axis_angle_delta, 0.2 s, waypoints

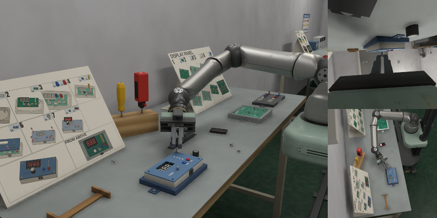R 373 445 60, -47 79 -39, -86 -51 0, 8. Base. Camera -91 1180 422, 55 -79 -28, -82 -57 0

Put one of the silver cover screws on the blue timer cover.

position: 0.0 0.1 -0.1; rotation: 0.95 -0.32 0.00 1.4; gripper: 0.0
